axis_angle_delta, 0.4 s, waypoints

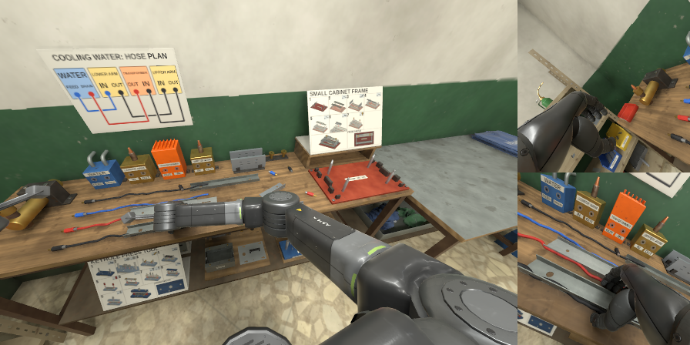R 555 125 17, 10 21 -97, 98 -17 7, 56, tips 15 11 124, 21 83 126, 4 82 125, -12 84 122, -27 85 109. L 500 479 243, 22 49 -85, -62 -60 -50, 45, tips 15 -17 124, 21 -76 126, 4 -77 125, -12 -77 122, -28 -79 109. Base. Head -22 39. Camera 78 -29 588, 71 -30 -64, -38 -93 1

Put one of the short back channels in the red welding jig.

right position: 0.0 0.0 -0.1; rotation: -0.58 -0.66 0.49 0.1; gripper: 4.8; thumb: 0.0 0.4 0.0; index: 0.0 -0.5 0.0; middle: 0.0 -0.5 0.0; ring: 0.0 -0.5 0.0; little: 0.0 -0.4 0.0
left position: 0.0 0.0 0.0; gripper: 4.5; thumb: 0.0 0.0 0.0; index: 0.0 0.0 0.1; middle: 0.0 0.0 0.0; ring: 0.0 0.0 0.0; little: 0.0 0.0 0.0
base: 0.0 0.0 0.0
